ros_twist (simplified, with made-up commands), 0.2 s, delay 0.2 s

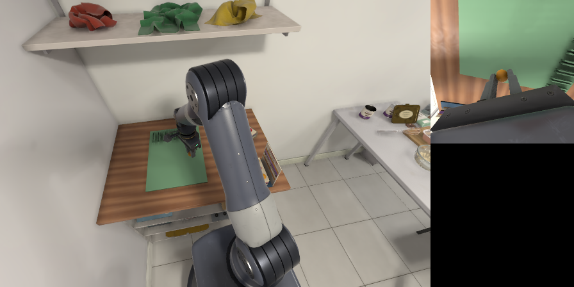R 528 107 80, 0 1 -100, 91 42 1, 25. Base. Head -16 50. Camera 16 133 741, 62 -17 -77, -27 -96 0

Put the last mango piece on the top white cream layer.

twist: {linear: {x: 0.105, y: -0.253, z: 0.016}, angular: {x: 0.00, y: 0.00, z: 0.00}}
gripper: {position: 0.024}
cmd_vel: {linear: {x: 0.000, y: 0.000}, angular: {z: 0.00}}
head: {pan: 0.00, tilt: 0.00}
